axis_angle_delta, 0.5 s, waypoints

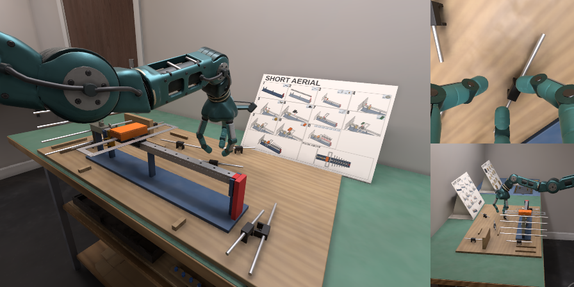R 746 -61 71, 6 1 -100, -97 -23 -6, 37, tips 0 -27 152, 23 14 153, -23 13 152. Base. Camera 268 -361 315, 77 51 -38, 56 -82 5

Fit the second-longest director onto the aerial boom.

position: -1.4 0.0 0.3; rotation: -0.07 0.30 0.95 4.7; gripper: 3.8; thumb: 0.0 0.1 0.0; index: 0.0 0.0 0.0; middle: -0.1 0.0 0.0
base: 0.0 0.0 0.0
